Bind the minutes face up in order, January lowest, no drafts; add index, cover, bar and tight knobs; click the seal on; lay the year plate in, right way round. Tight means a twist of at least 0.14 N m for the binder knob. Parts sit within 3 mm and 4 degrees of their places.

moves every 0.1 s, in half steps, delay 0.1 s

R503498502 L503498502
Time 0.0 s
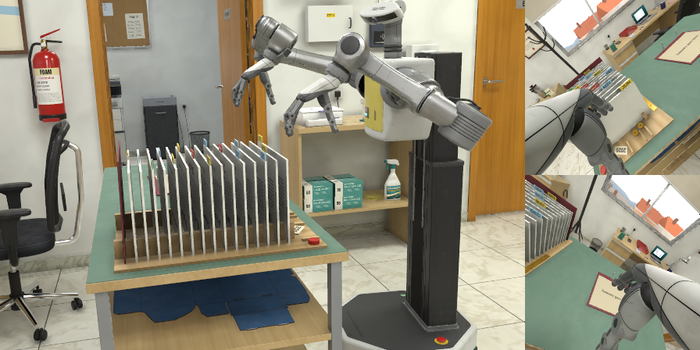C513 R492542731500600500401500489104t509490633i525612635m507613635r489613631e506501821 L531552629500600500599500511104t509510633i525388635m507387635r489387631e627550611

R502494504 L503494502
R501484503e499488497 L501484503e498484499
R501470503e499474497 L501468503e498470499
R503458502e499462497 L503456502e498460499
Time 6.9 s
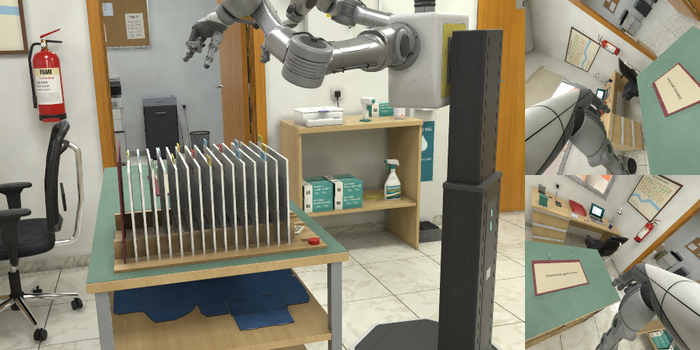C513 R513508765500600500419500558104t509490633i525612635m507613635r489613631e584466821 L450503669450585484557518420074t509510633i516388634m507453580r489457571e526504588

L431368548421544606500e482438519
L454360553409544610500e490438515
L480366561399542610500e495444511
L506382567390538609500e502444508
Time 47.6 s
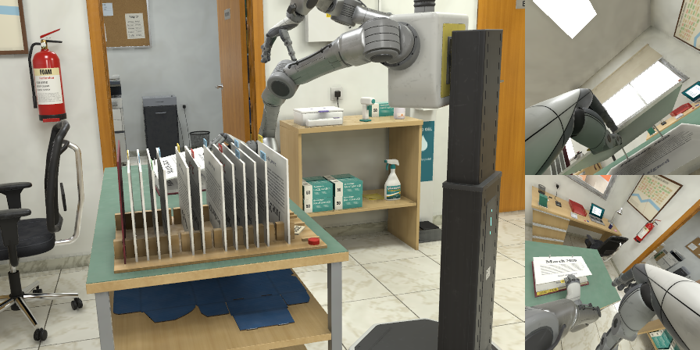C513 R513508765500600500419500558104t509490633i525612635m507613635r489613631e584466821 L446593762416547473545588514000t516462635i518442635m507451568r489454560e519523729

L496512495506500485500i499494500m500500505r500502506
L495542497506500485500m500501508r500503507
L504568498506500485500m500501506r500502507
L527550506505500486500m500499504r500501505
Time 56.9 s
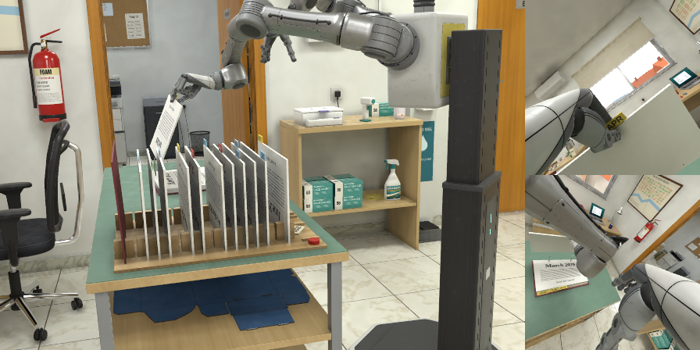C513 R513508765500600500419500558104t509490633i525612635m507613635r489613631e583466821 L422541753433571479568570521000t518455633i518440635m507451568r489454560e497475699

L507520504499500509500t503470484
L504514498t503470484
L502506497499500502500t503470484
L503502499t503470485i507533481
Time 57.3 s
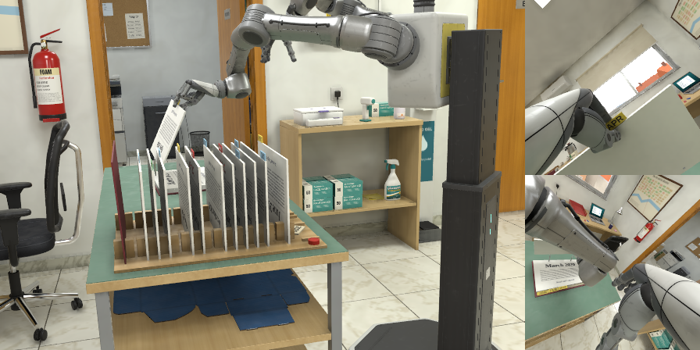C513 R513508765500600500419500558104t509490633i525612635m507613635r489613631e584466821 L423546756429567479564574520000t518455633i517440635m507451568r489454560e498480704

L504500501499500502500t503471485
Lt503471485
Lt503471485
Lt503471485
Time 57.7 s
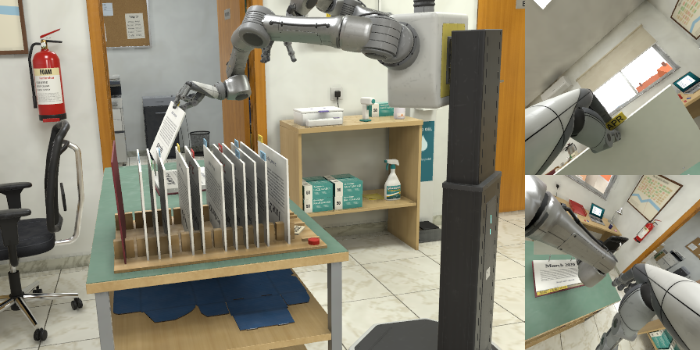C513 R513508765500600500419500558104t509490633i525612635m507613635r489613631e584466821 L423547756429567478564574520000t518455633i518440635m507451568r489454560e498481704

Lt503471485
Lt503471485
Lt503471485
L501494498499500502500t503471485
L501488496499500504500t502471485
L496498495498500506500t502471485
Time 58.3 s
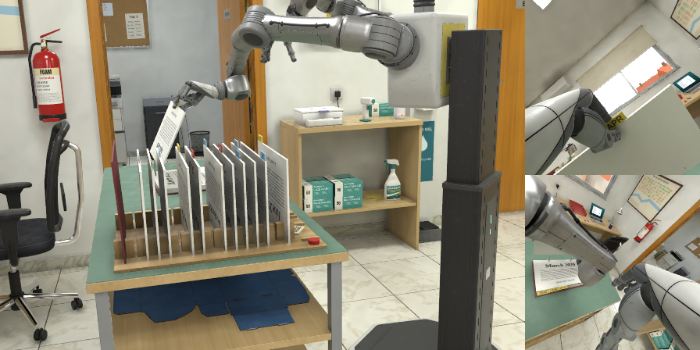C513 R513508765500600500419500558104t509490633i525612635m507613635r489613631e584466821 L422547756429567478564575520000t518455633i518440635m507451568r489454560e498481704

L493524496498500506500t502471485e509526526
L509544501498500506500t502471485e514536536
L541546511497500508500t502471485e517536538
L563544518498500511500t502471485
